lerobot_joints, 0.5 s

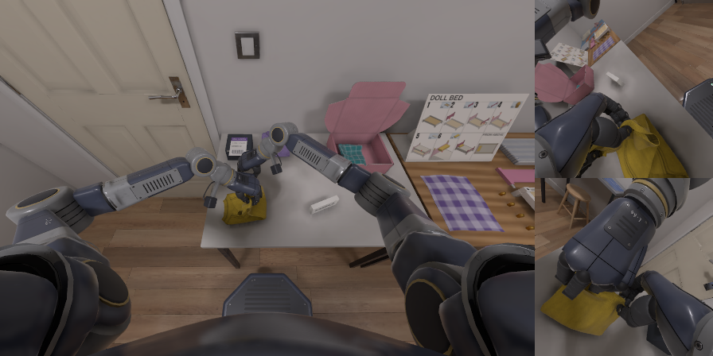R joints 11 57 -70 65 80 -66 -52, 496 65 900, 0 0 -100, -5 100 0, 1, tips 16 42 123, 23 59 126, 5 56 125, -10 43 56, -22 42 51. L joints 48 65 -102 99 88 -54 -42, 400 62 900, 0 0 -100, -4 100 0, 0, tips 17 -43 123, 23 -56 125, 6 -53 124, -10 -43 56, -22 -42 51. Torso joints 637. Base. Head 0 56. Camera 105 1 1486, 56 0 -83, 0 -100 0
{"right_j1.pos": 11.5, "right_j2.pos": 56.9, "right_j3.pos": -69.9, "right_j4.pos": 64.8, "right_j5.pos": 79.8, "right_j6.pos": -66.4, "right_j7.pos": -51.6, "right_grip.pos": 1, "right_thumb_x.pos": 16.1, "right_thumb_y.pos": 41.7, "right_thumb_z.pos": 122.5, "right_index_x.pos": 22.8, "right_index_y.pos": 58.9, "right_index_z.pos": 125.8, "right_middle_x.pos": 5.3, "right_middle_y.pos": 56.1, "right_middle_z.pos": 124.8, "right_ring_x.pos": -10.2, "right_ring_y.pos": 43.0, "right_ring_z.pos": 55.9, "right_little_x.pos": -22.1, "right_little_y.pos": 41.8, "right_little_z.pos": 50.7, "left_j1.pos": 48.3, "left_j2.pos": 65.3, "left_j3.pos": -101.7, "left_j4.pos": 98.5, "left_j5.pos": 87.6, "left_j6.pos": -53.6, "left_j7.pos": -42.5, "left_grip.pos": 0, "left_thumb_x.pos": 16.9, "left_thumb_y.pos": -42.9, "left_thumb_z.pos": 122.8, "left_index_x.pos": 23.0, "left_index_y.pos": -56.4, "left_index_z.pos": 125.2, "left_middle_x.pos": 6.5, "left_middle_y.pos": -53.0, "left_middle_z.pos": 124.2, "left_ring_x.pos": -10.2, "left_ring_y.pos": -42.8, "left_ring_z.pos": 56.0, "left_little_x.pos": -21.9, "left_little_y.pos": -41.7, "left_little_z.pos": 50.9, "t1.pos": 637.0, "forward.pos": 0.0, "left.pos": 0.0, "turn_left.pos": 0.0, "pan.pos": 0.0, "tilt.pos": 56.0}

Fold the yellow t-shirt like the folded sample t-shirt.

{"right_j1.pos": 20.5, "right_j2.pos": 55.3, "right_j3.pos": -70.9, "right_j4.pos": 68.3, "right_j5.pos": 81.1, "right_j6.pos": -69.8, "right_j7.pos": -56.7, "right_grip.pos": 0, "right_thumb_x.pos": 17.5, "right_thumb_y.pos": 58.7, "right_thumb_z.pos": 114.7, "right_index_x.pos": 21.2, "right_index_y.pos": 46.6, "right_index_z.pos": 121.4, "right_middle_x.pos": 5.1, "right_middle_y.pos": 46.5, "right_middle_z.pos": 119.9, "right_ring_x.pos": -10.4, "right_ring_y.pos": 43.3, "right_ring_z.pos": 55.9, "right_little_x.pos": -21.4, "right_little_y.pos": 41.0, "right_little_z.pos": 51.4, "left_j1.pos": 37.2, "left_j2.pos": 64.1, "left_j3.pos": -99.8, "left_j4.pos": 95.1, "left_j5.pos": 82.6, "left_j6.pos": -51.1, "left_j7.pos": -33.7, "left_grip.pos": 0, "left_thumb_x.pos": 17.6, "left_thumb_y.pos": -60.0, "left_thumb_z.pos": 115.5, "left_index_x.pos": 21.2, "left_index_y.pos": -44.2, "left_index_z.pos": 120.5, "left_middle_x.pos": 5.8, "left_middle_y.pos": -45.2, "left_middle_z.pos": 120.5, "left_ring_x.pos": -10.3, "left_ring_y.pos": -43.0, "left_ring_z.pos": 55.7, "left_little_x.pos": -21.2, "left_little_y.pos": -41.0, "left_little_z.pos": 51.2, "t1.pos": 638.4, "forward.pos": 0.0, "left.pos": -0.1, "turn_left.pos": 0.0, "pan.pos": 0.0, "tilt.pos": 56.0}
